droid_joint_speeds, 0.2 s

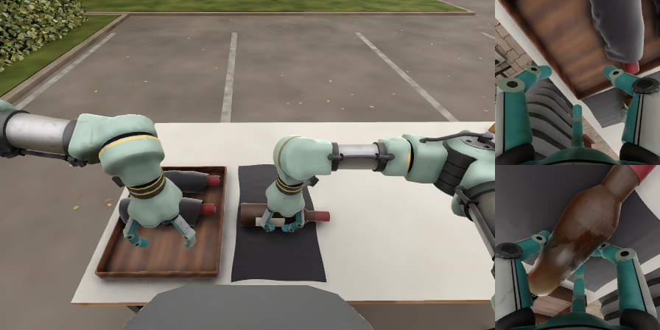R joints 81 29 -96 110 108 -95 -73, 439 -81 849, -1 7 -100, -100 -7 0, 50, tips 0 -52 146, 15 17 143, -19 15 144. L joints 102 42 -105 134 -117 95 62, 358 169 944, 0 1 -100, 100 0 0, 88, tips 0 52 147, 45 -26 146, -45 -26 147. Torso joints 359. Base. Head 0 45. Camera 108 1 1396, 70 0 -71, 0 -100 0

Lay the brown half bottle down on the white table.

[-0.03, 0.01, 0.00, -0.02, -0.03, 0.01, -0.02, 0.76, 0.000, 0.000, 0.000, 0.000, 0.000, 0.000, 0.000, 0.000, 0.000, 0.00, 0.00, 0.00, 0.00, 0.00, 0.00, 0.00, 0.38, 0.000, 0.000, 0.000, 0.000, 0.000, 0.000, 0.000, 0.000, 0.000, 0.000, 0.000, 0.000, 0.00, 0.00, 0.00]
